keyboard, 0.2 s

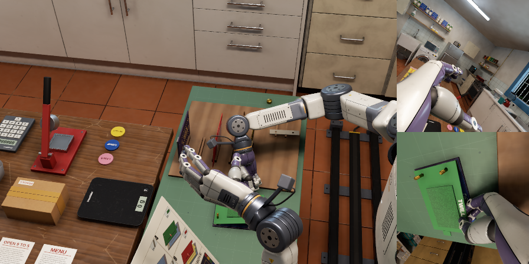R 125 1252 975, 42 17 -89, -21 97 8, 0, tips 20 59 115, 23 71 126, 4 65 123, -10 41 66, -21 39 60. L -2 817 748, -19 11 98, 93 34 14, 96, tips 15 12 123, 21 -106 124, 4 -106 125, -13 -107 122, -28 -104 102. Base. Camera 1304, -3 71 71, 100 4 0

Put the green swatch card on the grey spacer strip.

R> d1 w1 thumb -1 -12 8 index 1 10 3 middle 0 8 3
